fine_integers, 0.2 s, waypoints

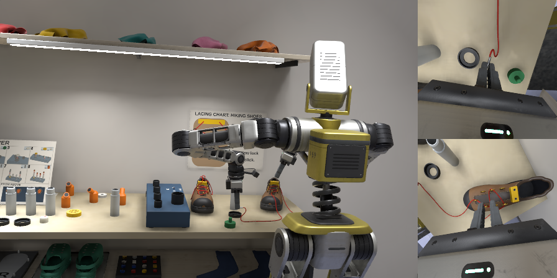R 470 3 163, 18 32 -93, 93 -36 6, 13. L 298 236 63, 1 -11 -99, -97 23 -4, 4. Base. Camera -1270 656 554, 98 -17 -13, -17 -98 6
47029,336,16334,-24164,-16669,-5048,1298,29808,23645,6333,19068,-24231,1435,400,0,0,0

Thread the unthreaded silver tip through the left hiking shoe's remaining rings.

46665,-28,16348,-24362,-16870,-5018,1298,32582,19798,6256,18368,-24173,2360,0,-11,2,-1
